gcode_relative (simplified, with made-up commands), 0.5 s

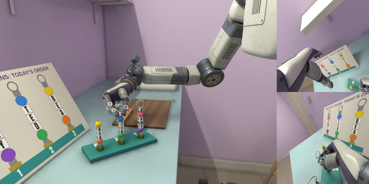R 481 -57 121, -42 75 -52, 87 50 2, 3, tips 16 33 125, 16 57 126, 6 44 67, -10 41 60, -21 41 54. L 625 -19 495, 0 0 -100, -100 0 0, 96, tips 15 12 123, 21 -106 124, 4 -106 125, -13 -107 122, -28 -104 102. Camera 281 565 364, 21 -94 -26, -98 -21 -2

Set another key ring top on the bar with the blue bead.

T1 G91 G1 X-4.7 Y-0.3 Z4.4 A0.0 B0.0 C0.0 S0.5
